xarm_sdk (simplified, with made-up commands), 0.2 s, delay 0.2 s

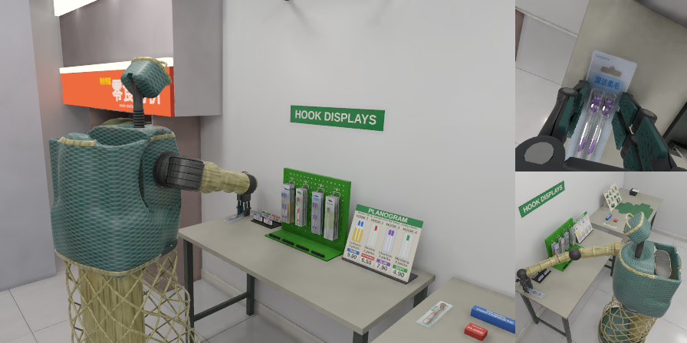R 966 75 22, 0 0 -100, -19 -98 0, 45. Base. Camera -1027 -1177 798, 85 49 -21, 50 -86 2
arm.set_servo_cartesian([965.8, 75.3, 21.8, 180.0, -0.1, -10.9])
arm.set_gripper_position(341)
base.move(0.0, 0.0, 0.0)

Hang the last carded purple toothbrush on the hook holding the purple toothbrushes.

arm.set_servo_cartesian([965.4, 74.4, 21.4, 180.0, -0.1, -10.9])
arm.set_gripper_position(219)
